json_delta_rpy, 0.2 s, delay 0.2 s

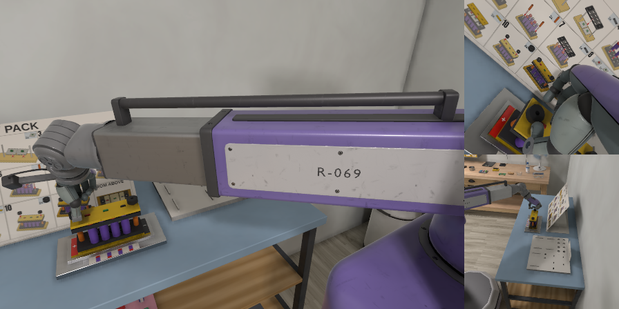R 607 457 935, -1 0 -100, 100 2 -1, 15, tips 17 23 105, 17 72 105, 7 35 85, -8 31 76, -18 32 67. Base. Camera -9 409 1317, 79 -45 -42, -50 -87 0

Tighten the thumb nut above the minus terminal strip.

{"arm": {"position": {"x": -0.1, "y": -15.5, "z": 6.7}, "rotation": {"roll": 0.4, "pitch": -0.2, "yaw": 16.5}, "grip": 0.17, "middle": {"middle_x": 0.0, "middle_y": 0.1, "middle_z": 0.9}, "ring": {"ring_x": 0.0, "ring_y": 0.1, "ring_z": 1.0}}}
